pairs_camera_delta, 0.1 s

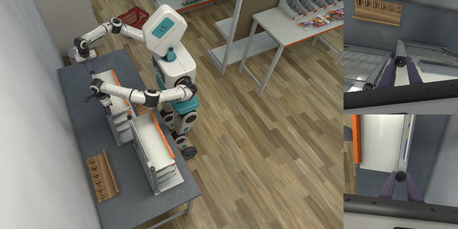R -559 -298 1723, 0 54 84, -90 36 -23, 29. L -401 -17 1540, 1 55 84, -68 -61 40, 29. Base. Camera 1709, -1 -54 -84

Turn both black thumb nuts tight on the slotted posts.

R: position x=+0 y=+0 z=+0 rotation rx=+0.3 ry=+15.4 rz=+23.4 grip=-29 | L: position x=+0 y=+0 z=+0 rotation rx=+0.2 ry=+15.1 rz=+23.6 grip=-29 | base forward=+0 left=+0 turn_left=+0.0
